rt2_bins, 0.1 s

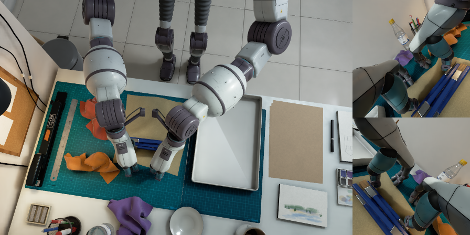R 804 -102 24, 1 0 -100, 95 30 0, 41, tips 21 27 153, 30 89 155, 6 89 154. L 802 18 28, 0 1 -100, -95 31 1, 42, tips 21 -27 153, 30 -89 155, 6 -89 154. Base. Camera 924 78 1038, -29 -3 -96, -14 99 1

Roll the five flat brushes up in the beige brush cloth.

0 128 128 128 128 129 128 164 128 128 128 128 128 128 128 128 128 128 128 127 128 129 128 165 128 128 128 128 128 128 128 128 128 128 128 128
